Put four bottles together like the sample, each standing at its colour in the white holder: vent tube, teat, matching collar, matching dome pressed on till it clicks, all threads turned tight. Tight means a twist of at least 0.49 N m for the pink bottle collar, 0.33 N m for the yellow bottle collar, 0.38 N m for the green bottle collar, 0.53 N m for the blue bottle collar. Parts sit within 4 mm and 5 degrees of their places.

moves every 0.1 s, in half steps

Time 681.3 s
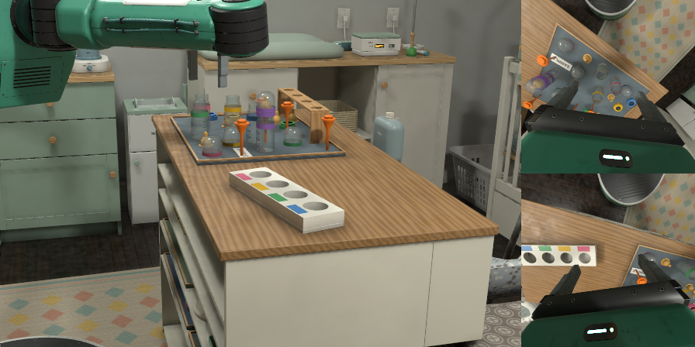C518 R467576667499600500436499577110e489533577 L443566760500600499437500577110e360523801

R498498500 L496498500500500500462
L500500500500498500500
R496498500 L504502502500494500500
L510526504500486500500
L514560506500480498500
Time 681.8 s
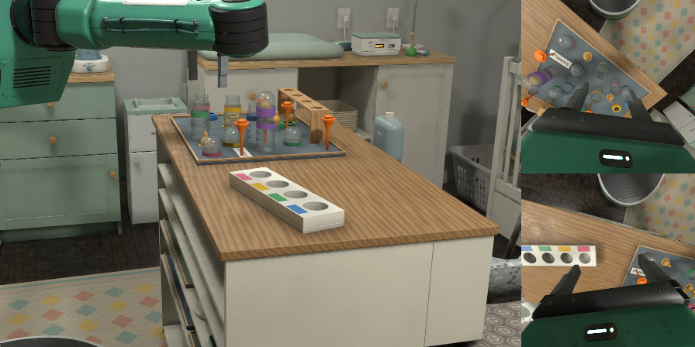C518 R467576667499600500436499577110e489533577 L445569761500600499431500573072e361524801

L518586508500476500500
L522594508502474500500
L522594508502472500500
L518588506500474498500
L514570506500480498500
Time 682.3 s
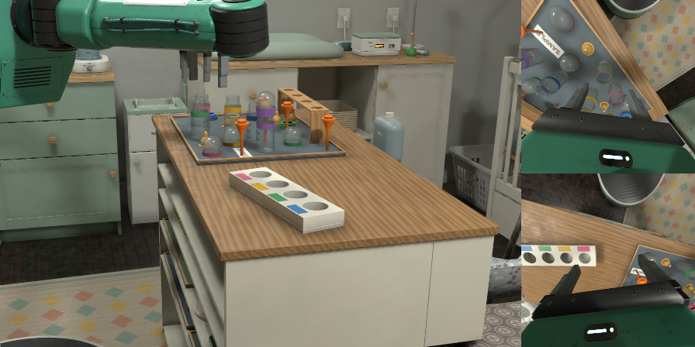C518 R467576667499600500436499577110e489533577 L451593763500600500417500555072e365536799

L510548504500486498500
L504524502
L500508500
hold
L496498500500498500500
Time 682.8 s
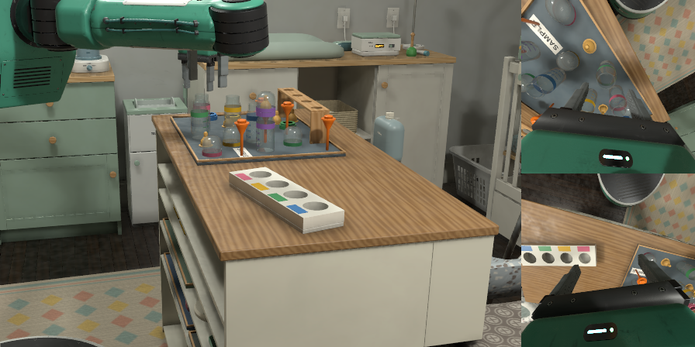C518 R467576667499600500436499577110e489533577 L452598763500600500414500551072e366539799

hold
L496498500500500500500
hold
L500510496
L502526492
L502550490
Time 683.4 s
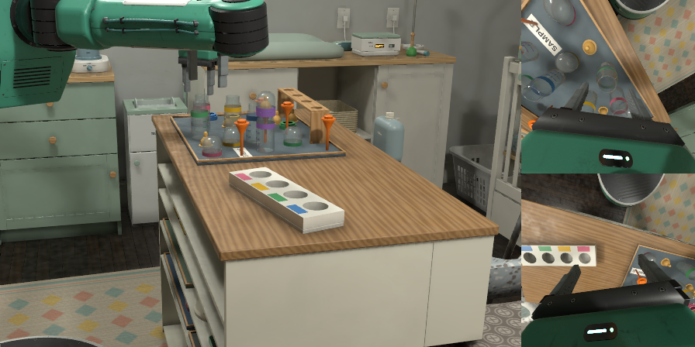C518 R467576667499600500436499577110e489533577 L453602762500600500414500551072e366541798

L500570496
L498572500
L496558502
L498540500
L498528500
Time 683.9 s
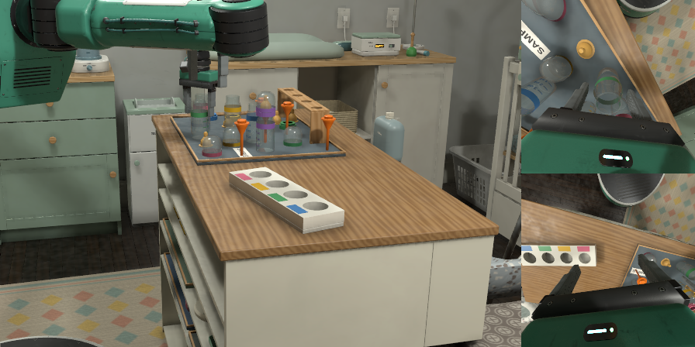C518 R467576667499600500436499577110e489533577 L453618762500600500414500551072e367549797

L498518500
L496508500
hold
hold
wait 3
L496496500
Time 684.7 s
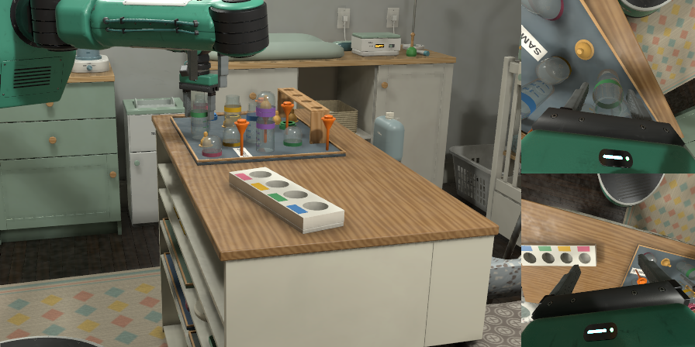C518 R467576667499600500436499577110e489533577 L453619762500600500414500551072e367550796

hold
hold
hold
L496498502500500500474
hold
L498498500
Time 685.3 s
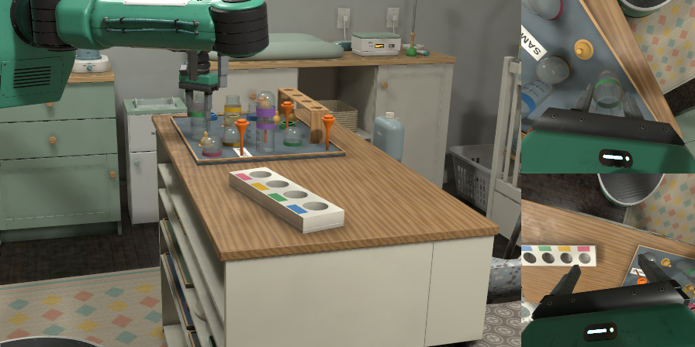C518 R467576667499600500436499577110e489533577 L453619762500600500414500551051e367550797

hold
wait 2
L496496500
L496494500
L498490502
L498476502
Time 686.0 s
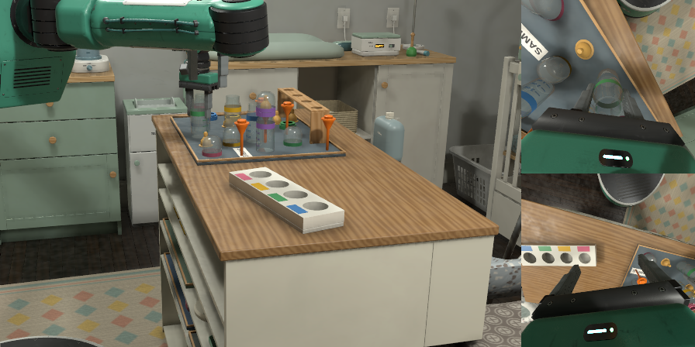C518 R467576667499600500436499577110e489533577 L453618762500600500414500551051e367549797

L500456504
L504428514
L508408524
L512396530
L514394532
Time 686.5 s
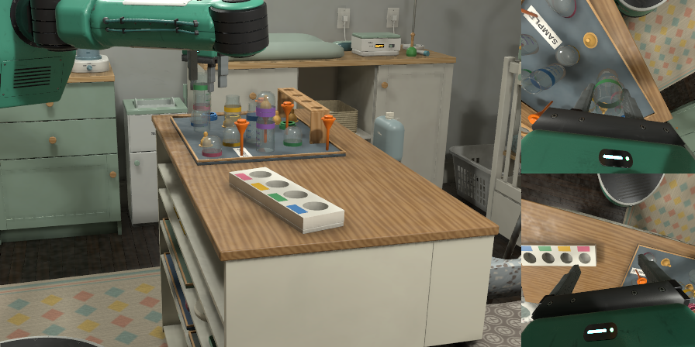C518 R467576667499600500436499577110e489533577 L455600766500600500414500551051e367540798

L514392532
L514394532
L512400532
L510410528
L508430522
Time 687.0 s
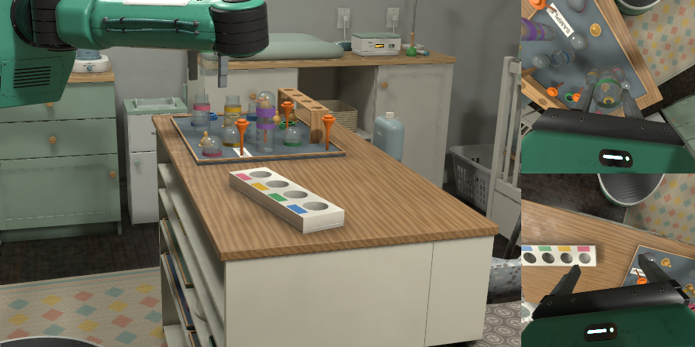C518 R467576667499600500436499577110e489533577 L460572775500600500414500551051e369527797

L504454514
L500478506
hold
hold
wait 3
L496500500e502496498
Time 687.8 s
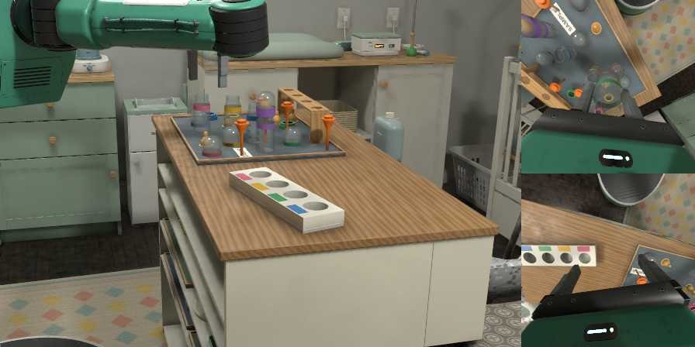C518 R467576667499600500436499577110e489533577 L460568776500600500414500551051e369524796

hold
hold
hold
B500500499
B500500495
B501500486
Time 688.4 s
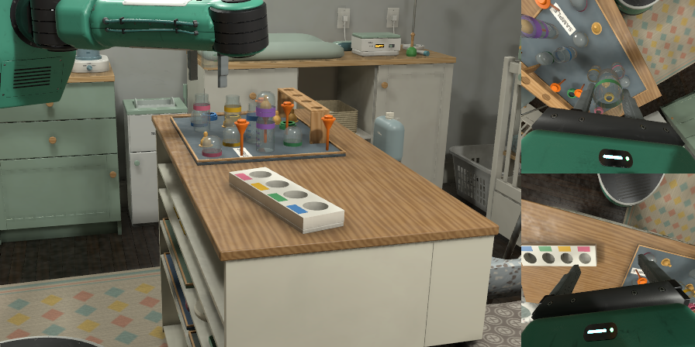C518 R467576666499600500436499577110e488533576 L461568776500600500414500551051e370524796

B502500476
B502500466
B502500457
B503500449
B504500441
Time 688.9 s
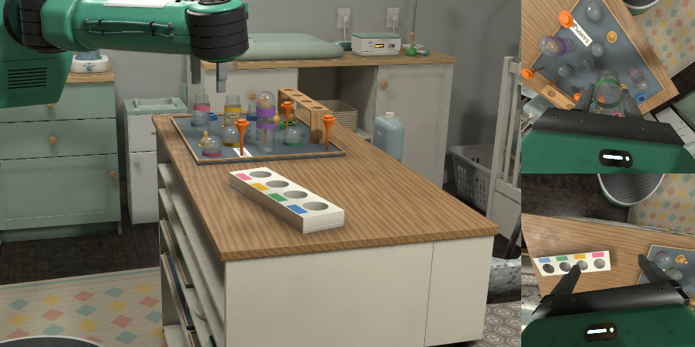C518 R468576651499600500447499585110e478533558 L477568760500600500422500562051e389524792

B504500434
B504500428
B504500424
B505500420
B505501417
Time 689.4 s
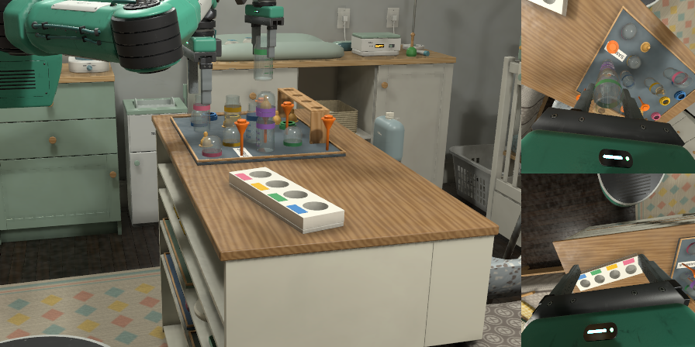C518 R465576619499600501471499596110e450533528 L502568722500600500441500580051e426524776

B505501416
B504500416
B505499417
B505500419
B505500421
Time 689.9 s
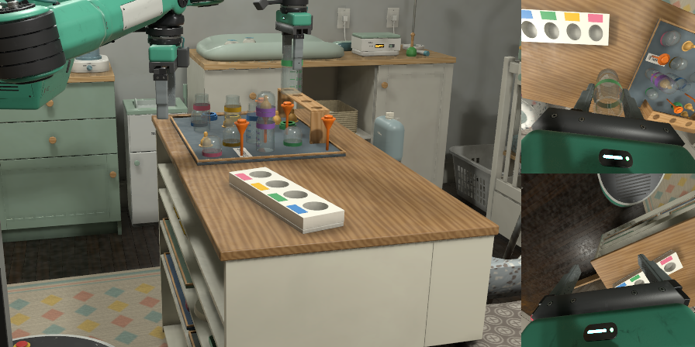C518 R452576585500600501501499600110e410533503 L518568673500600500468500595051e462524747

B504500427
B504500432
B503500439
B503500446
B503500455
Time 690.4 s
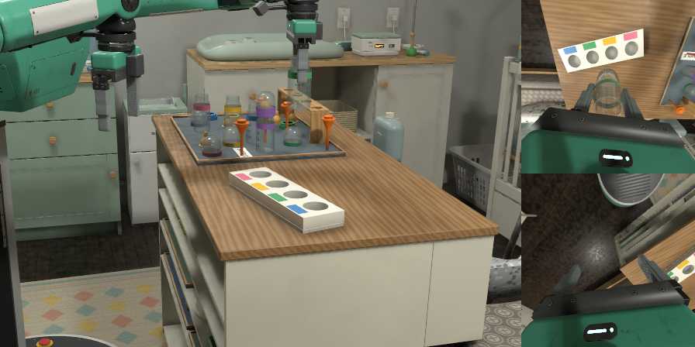C518 R434576562500600501525499597110e374533492 L519568632500600500491500600051e482524717

B502501463
B501500472
B501500482
hold
hold
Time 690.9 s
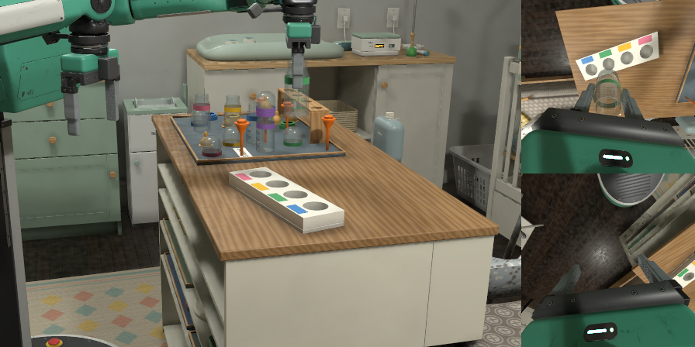C518 R427576555500600501534499594110e360533490 L517568616500600500500500600051e488524705

hold
hold
hold
hold
L498516502
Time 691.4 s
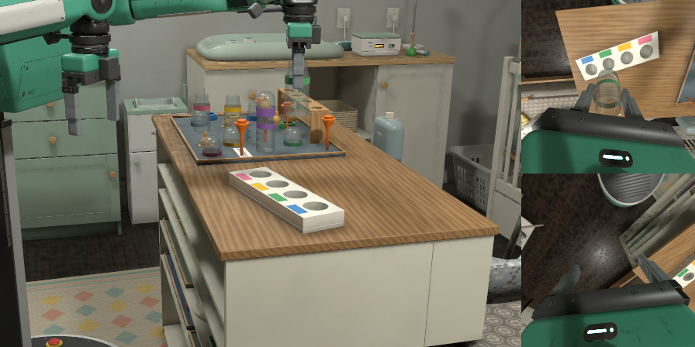C518 R427576555500600501533499594110e361533490 L517568617500600500500500600051e488524705

L500540504
L500568504
L500586504
L498600502
L498600502
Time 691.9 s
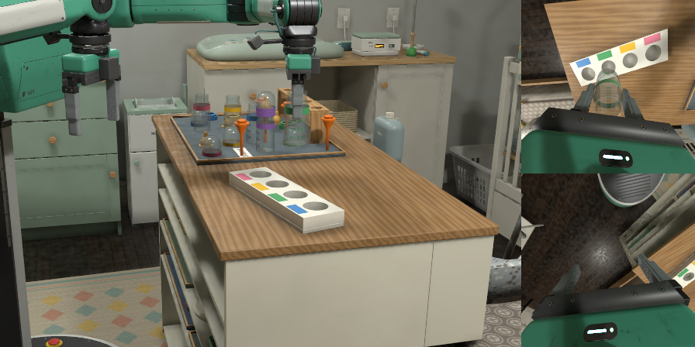C518 R427576555500600501533499594110e361533490 L518587617500600500500500600051e489533706

L498598504500494500500
L500588504500486498500
L502562506498476498500
L502532506498468500500
L502510508500466500500
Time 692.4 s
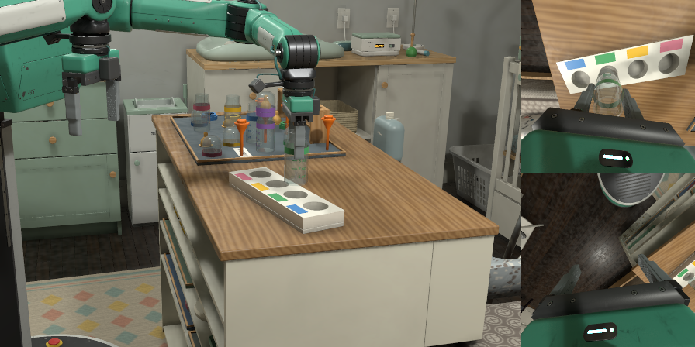C518 R427576555500600501533499594110e361533491 L518606618500600500484500599051e488543706

L500504506500470500500
L500500506500476500500
L500498504500484500500
hold
hold
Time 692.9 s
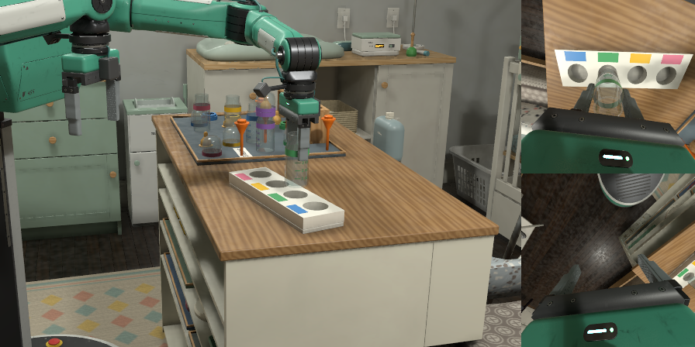C518 R427576555500600501533499594110e361533491 L518607618500600500466500594051e488543706

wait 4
L498496502
hold
hold
hold
L498514502
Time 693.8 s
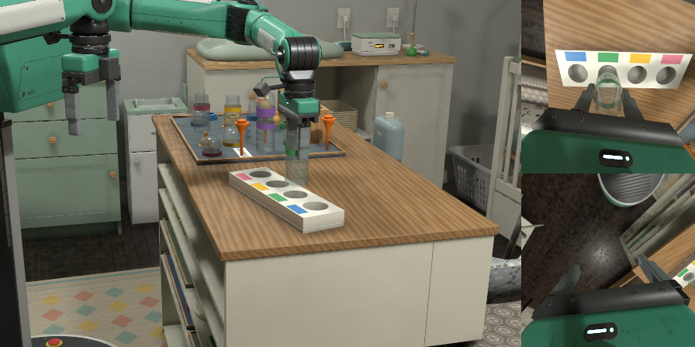C518 R427576555500600501533499594110e361533491 L518607618500600500466500594051e488543706

L496530500
L496536500
L498530502
L498528504
L498526504
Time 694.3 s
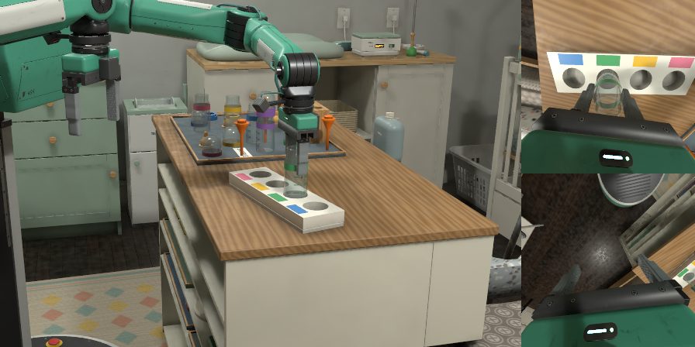C518 R427576555500600501533499594110e361533490 L518615618500600500466500594051e488547706

L500524502
L500522502
L498514502
hold
hold
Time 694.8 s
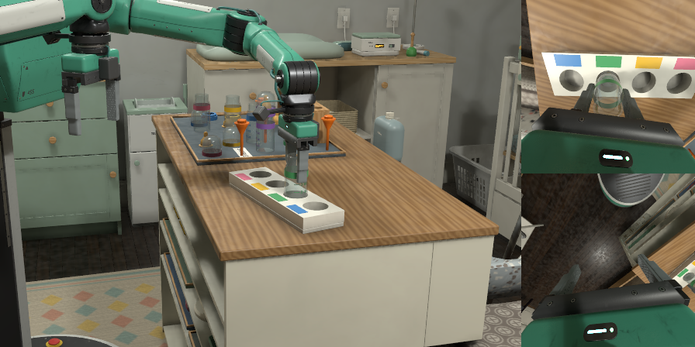C518 R427576555500600501533499594110e361533490 L518619618500600500466500594051e487549705

L498502502500498500521
hold
hold
hold
L498484502
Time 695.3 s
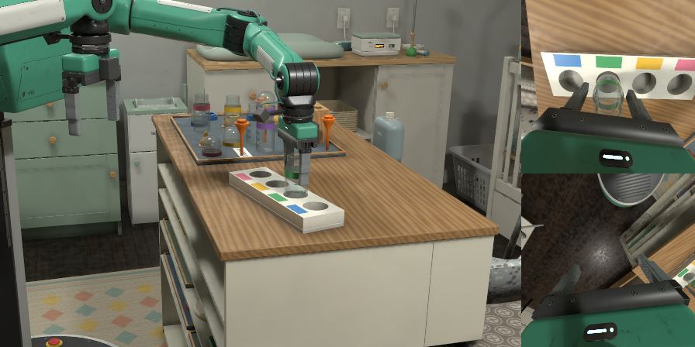C518 R427576555500600501533499594110e361533490 L518619618500600500465500594072e487550705

L498464502
L498436506
L498412512
L494404530498496500500
L488416560498492500500
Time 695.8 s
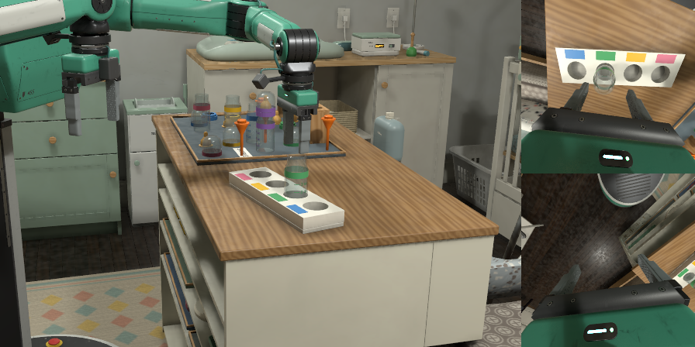C518 R427576555500600501533499594110e361533491 L517601622500600500464500593072e488542709

L484440590500488500500
L482464606500486500500
L480482612500484500500
L480490614500482502500e476488604
L480490616502482502500e470486602
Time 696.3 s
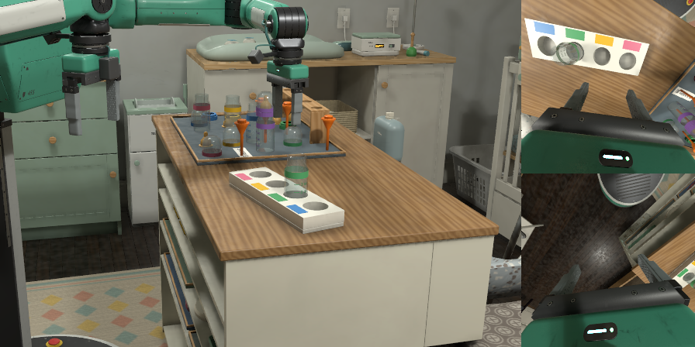C518 R427576556500600501533499594110e361533491 L513594649500600499451501587072e484537736

L480488616502484500500e464496598
L480488614500484500500e458496598
L480490614500484500500
L478490614500484502500
L478488614500484502500
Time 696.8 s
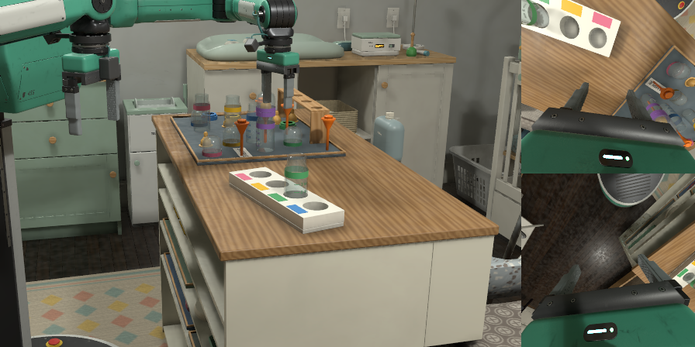C518 R427576556500600501533499594110e361533491 L507591679500600499439501579072e472535762

L480490614502484500500
L480488614502484500500
L478488612500484500500
L478488612500484500500
L478490612502484500500
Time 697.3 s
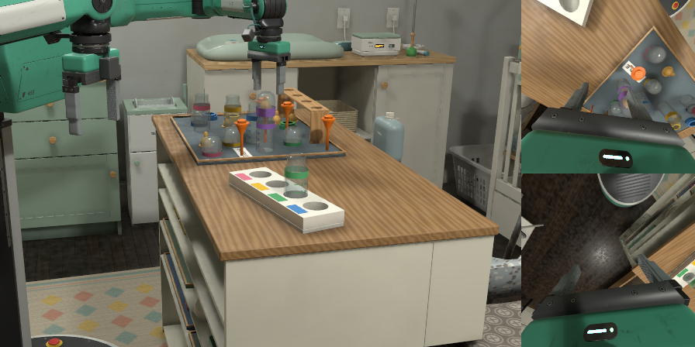C518 R427576556500600501533499594110e361533491 L502588708501600499428501569072e452535784

L480488612502484502500
L478488614500484502500
L478490614500484500500
L478492612500484500500
L478496610502484500500
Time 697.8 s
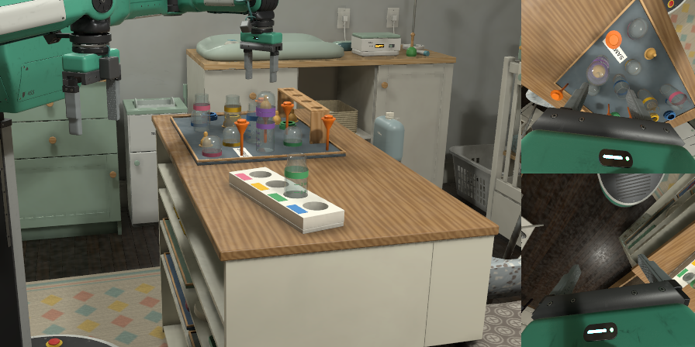C518 R427576556500600501533499594110e361533491 L497586738500600499419501558072e429534799

L480516600502484500500
L484546582502488500500
L488560556500492500500
L494552532500496500500
L496532514
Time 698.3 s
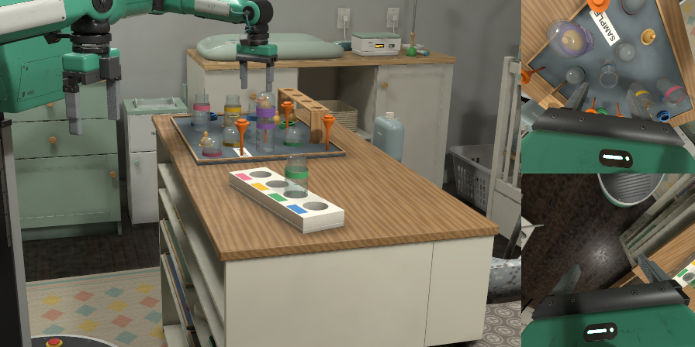C518 R427576556500600501533499594110e361533491 L495598754500600500414500551072e416534803

L496512502
hold
hold
L498498500
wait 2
L498498496
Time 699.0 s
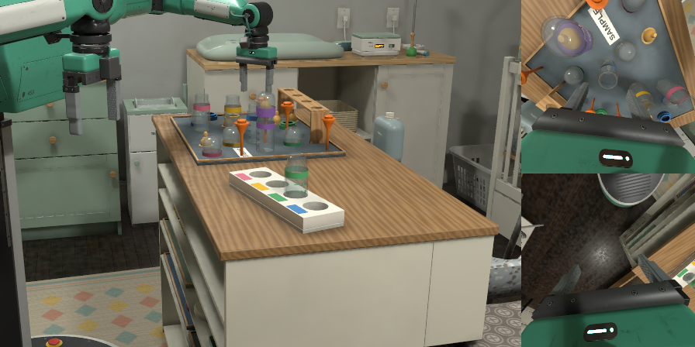C518 R427576556500600501533499594110e361533491 L495599754500600500414500551072e416534803

hold
hold
hold
L496516494
L494536490
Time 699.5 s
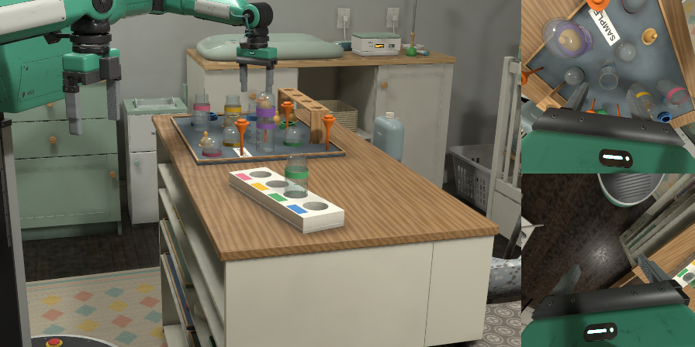C518 R427576556500600501533499594110e361533491 L495600753500600500414500551072e416534803

L494560492
L496572498
L498564500
L500548500
L498534500
